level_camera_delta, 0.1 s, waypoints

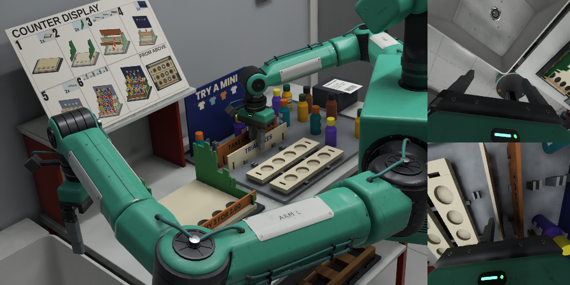R 61 896 1680, 1 100 1, -71 0 70, 20. L -283 679 980, 0 100 0, 32 0 95, 110. Base. Camera 939, -4 46 89, 100 8 0

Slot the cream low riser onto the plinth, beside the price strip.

R501500501499500500480 L500500500500500500500 B500500500
